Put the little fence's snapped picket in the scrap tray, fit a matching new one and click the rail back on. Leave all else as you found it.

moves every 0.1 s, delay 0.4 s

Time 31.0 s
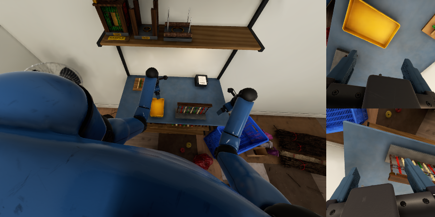C561 R612670340503599514407508464094e578640264 L491678386507599513474489596094e469644305

hold
B502499497
B508498488
B515497476
B521495466
B525493461
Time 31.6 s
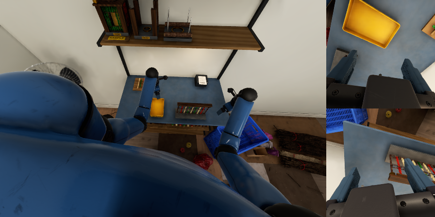C560 R612670340503599514407508464094e578640264 L492678386507599513474489596094e469644305

L503501502 B527492459
B525493460
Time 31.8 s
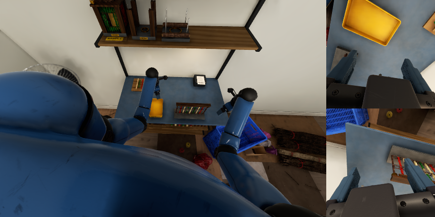C560 R613669340503599514407508464094e578640266 L492677387508599514474489596094e469644305

B521495465
B515496474
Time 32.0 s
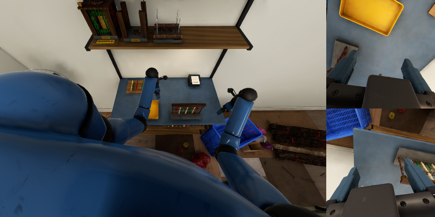C560 R613670340503599514407508464094e578640265 L492678387508599513474489596094e468644304

B508498485
hold
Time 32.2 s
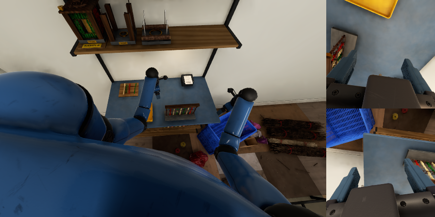C561 R612670340503599514407507464094e576640264 L491678386507599513474489596094e466644302

hold
hold
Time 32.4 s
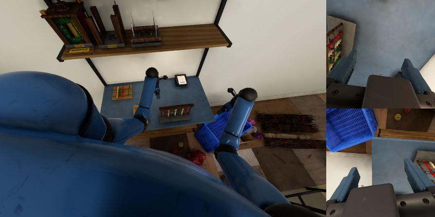C561 R612671340502599514407507464094e576640263 L491678386507599513474489596094e466644303

hold
hold
